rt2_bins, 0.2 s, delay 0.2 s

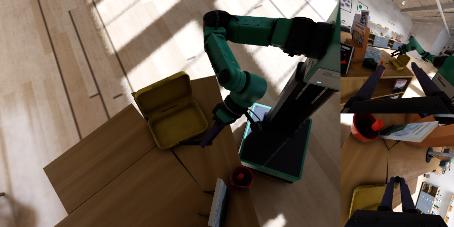R 432 -363 1146, 60 -33 -73, 62 -39 69, 15. L 376 64 1260, 8 -99 -7, -89 -11 44, 80. Camera 653 -309 1923, -33 -23 -92, -35 93 -11

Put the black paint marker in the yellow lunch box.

0 111 108 110 80 171 173 254 128 128 128 128 128 128 0
